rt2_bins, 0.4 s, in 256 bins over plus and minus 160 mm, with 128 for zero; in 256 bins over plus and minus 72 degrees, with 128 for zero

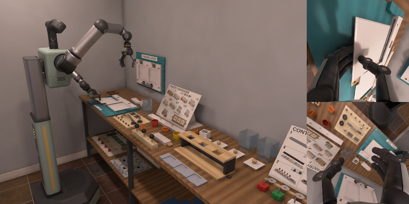R 577 -181 1282, -1 0 -100, -65 76 1, 69, tips 0 -44 145, 23 43 146, 0 42 147, -23 43 147. L 490 301 862, 62 -1 -79, 79 -1 62, 7, tips 0 9 141, 23 -15 148, 0 -15 147, -23 -16 147. Base. Camera -353 -1907 1619, 54 78 -32, 82 -57 0

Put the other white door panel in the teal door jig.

0 128 128 128 128 128 128 117 128 128 128 128 128 128 128 128 128 128 128 128 125 128 127 128 140 128 176 128 139 131 128 121 128 128 121 129 128 121 129 128 128 128
